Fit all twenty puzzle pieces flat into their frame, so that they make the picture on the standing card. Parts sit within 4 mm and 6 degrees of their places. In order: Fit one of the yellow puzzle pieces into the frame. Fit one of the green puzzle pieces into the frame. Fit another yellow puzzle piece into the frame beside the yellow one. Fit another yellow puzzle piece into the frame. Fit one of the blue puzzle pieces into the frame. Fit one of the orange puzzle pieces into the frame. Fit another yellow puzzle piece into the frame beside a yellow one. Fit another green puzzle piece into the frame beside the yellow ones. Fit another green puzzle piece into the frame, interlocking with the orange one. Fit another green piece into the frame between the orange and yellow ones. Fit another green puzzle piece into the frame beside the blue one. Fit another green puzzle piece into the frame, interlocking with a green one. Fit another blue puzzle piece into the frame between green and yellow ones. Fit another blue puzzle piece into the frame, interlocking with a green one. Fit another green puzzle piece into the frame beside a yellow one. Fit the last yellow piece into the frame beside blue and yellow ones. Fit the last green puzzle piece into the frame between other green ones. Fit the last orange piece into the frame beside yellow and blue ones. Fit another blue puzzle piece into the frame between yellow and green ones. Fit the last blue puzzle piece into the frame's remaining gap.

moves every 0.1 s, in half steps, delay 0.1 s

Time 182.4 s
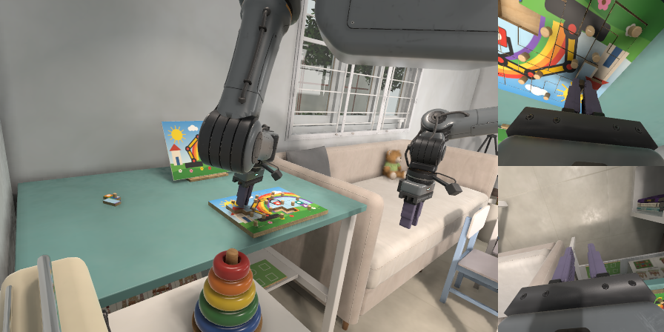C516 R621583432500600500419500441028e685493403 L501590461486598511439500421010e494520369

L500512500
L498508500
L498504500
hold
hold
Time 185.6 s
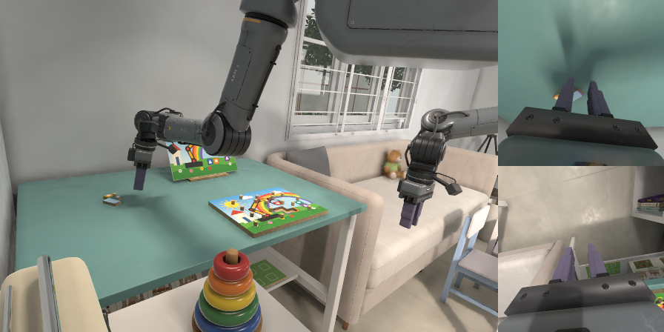C516 R621583432500600500419500441028e685493403 L413584469484599494533499406028e489525411

L412514508501472502500
L435520507501478502500
L462524503500488500500
L482522500500494500500
L494514501
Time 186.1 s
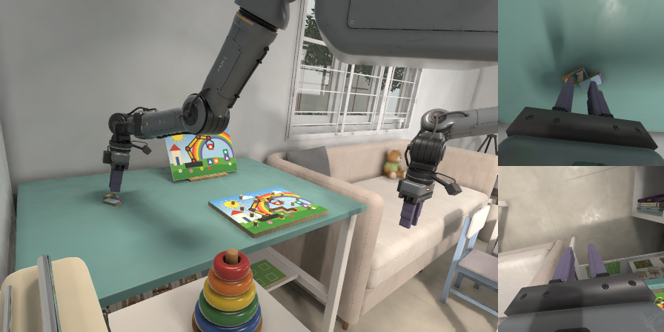C516 R621583432500600500419500441028e685493403 L394589470486599491552499414028e475516426

hold
hold
hold
L500514500500500500472
L500526500
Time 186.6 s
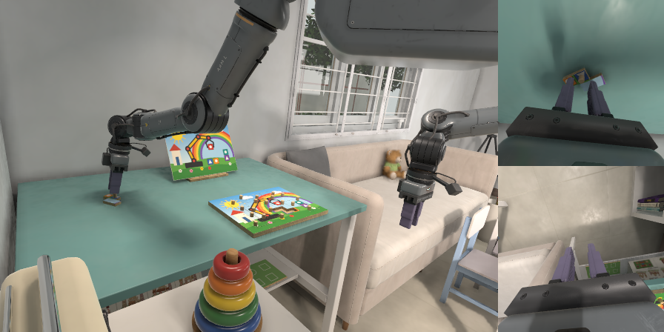C516 R621583432500600500419500441028e685493403 L394590470485598491552500415028e474515427

L500522500
L500510500
hold
L500504500
hold
hold
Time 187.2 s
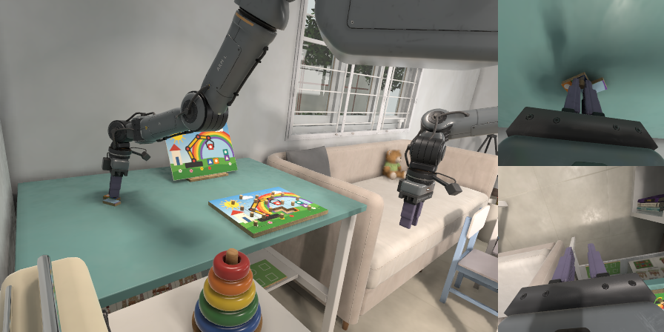C516 R621583432500600500419500441028e685493403 L394594470485598491552500415010e474514429

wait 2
L502496499
L502486499500502500500
L504466499
L513454499500506500500
L539458499500518500500
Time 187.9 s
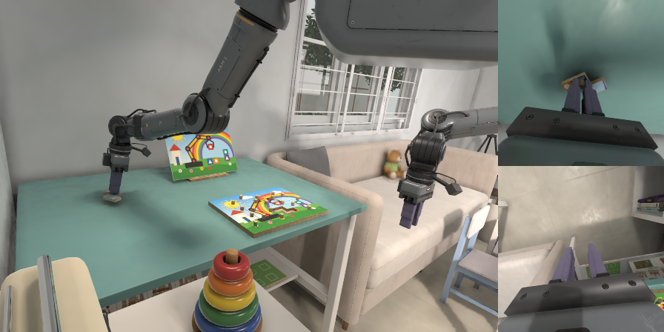C516 R621583432500600500419500441028e685493403 L395589470485598491551500414010e475516427

L568468497498528500500
L591484497498536500500
L601496497500542500500
L606500496500544498500
L606502496499546498500
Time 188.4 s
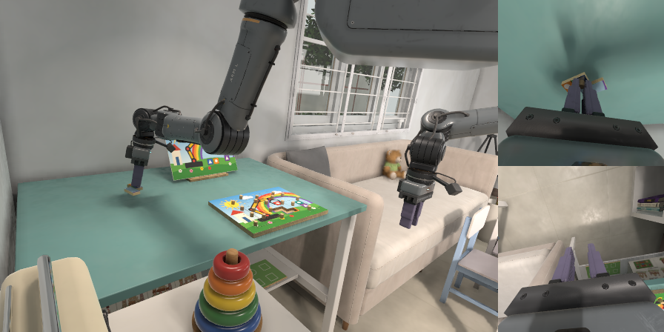C516 R621583432500600500419500441028e685493403 L416583470482598496522500402010e488524412

L605502498498546500500
L605502498500544500500
L608502496500544498500
L608500496500544498500
L605500498500546500500
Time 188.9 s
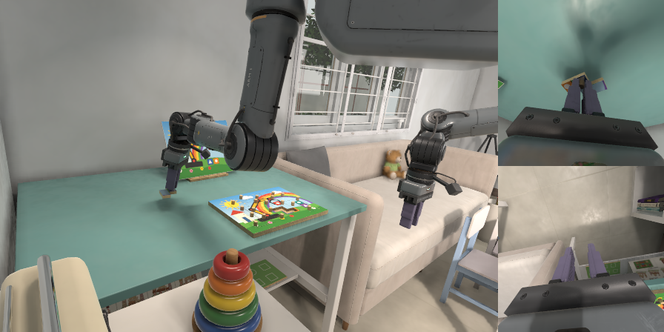C516 R621583432500600500419500441028e685493403 L445583469482598503480500402010e503527394

L605502498500546500500
L606502496500544498500
L608500496500544498500
L607500498500544500500
L605500498500544500500
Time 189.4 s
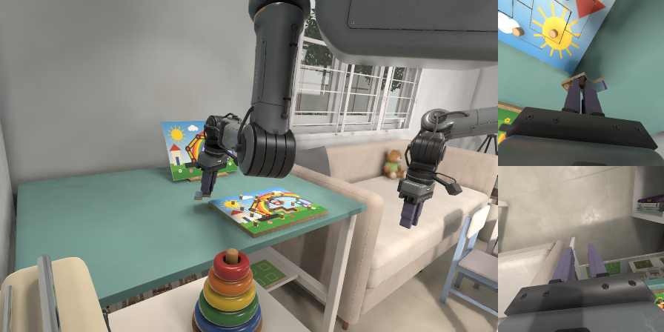C516 R621583432500600500419500441028e685493403 L475583468485598511441500419010e510525378

L605500498500544498500
L607500498500546498500
L607500498500546500500
L605500498500544500500
L605500498500544498500
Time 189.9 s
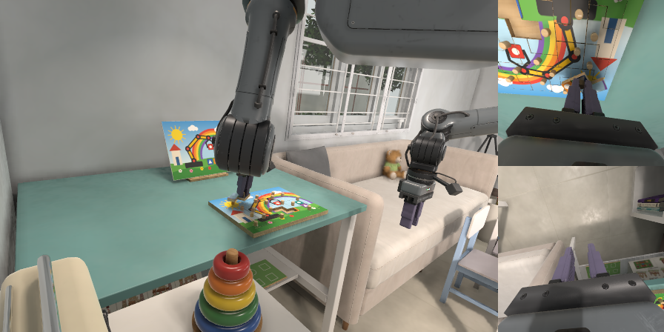C516 R621583432500600500419500441028e685493403 L504583467491598516412499452010e500521369

L608500496499546498500
L608500496498544500500
L599504497500542500500
L582512499500536500500
L568520499500528498500
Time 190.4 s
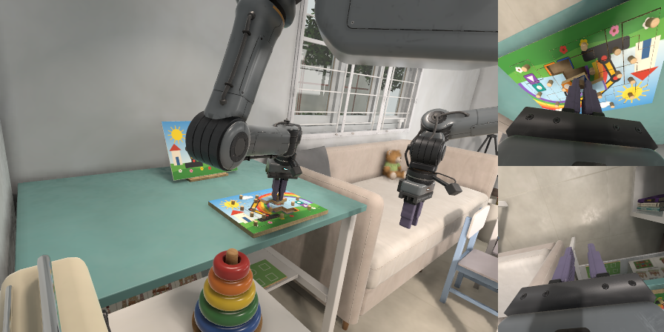C516 R621583432500600500419500441028e685493403 L532583466498598518400499491010e488522378

L541524499500516498500e504506517
L516522500500506500500e502502509
L500516500e504500501
L500508500e505500497
Le498500500
